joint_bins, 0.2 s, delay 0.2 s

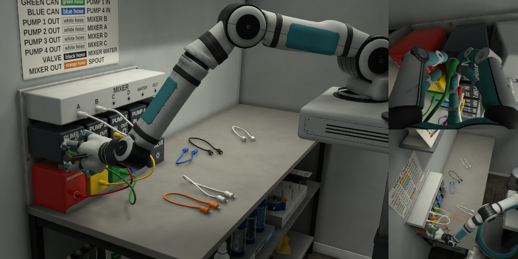R joints -42 71 74 66 -57 29, 754 360 193, 95 -18 -26, -5 -88 47, 42, tips 0 -30 146, 27 -9 146, 16 23 146, -17 25 146, -30 -10 146. Torso joints 878. Base. Camera -117 1256 641, 46 -84 -29, -87 -49 3

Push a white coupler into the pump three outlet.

125 103 158 116 146 109 55 128 128 128 128 128 128 128 128 127 128 128 127 128 128 127 128 128 128 128
